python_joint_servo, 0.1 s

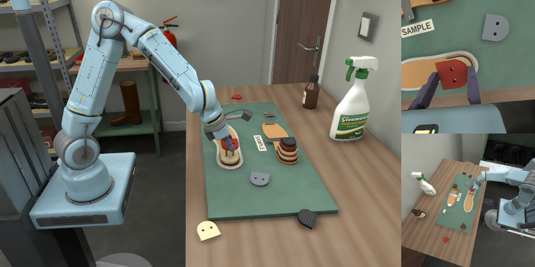R joints -38 26 -58 119 49 38 109, 549 -51 95, 45 1 -89, 2 -100 0, 55. Torso joints 573. Base. Camera 456 -762 584, 0 85 -52, 100 -3 -4
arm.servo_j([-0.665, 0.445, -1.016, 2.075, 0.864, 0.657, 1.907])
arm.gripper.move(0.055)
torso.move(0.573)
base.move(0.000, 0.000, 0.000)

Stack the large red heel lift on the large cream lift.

arm.servo_j([-0.653, 0.451, -1.000, 2.082, 0.888, 0.645, 1.890])
arm.gripper.move(0.047)
